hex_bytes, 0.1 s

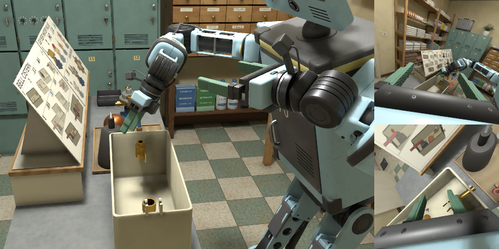R -159 569 1114, -49 86 -16, 27 32 91, 52. L 80 263 746, -73 7 68, 68 -4 73, 110. Base. Camera 798, 1 44 90, 100 -3 0

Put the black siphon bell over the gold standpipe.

8C19157DA8548B267586C800800800800800800000800800800
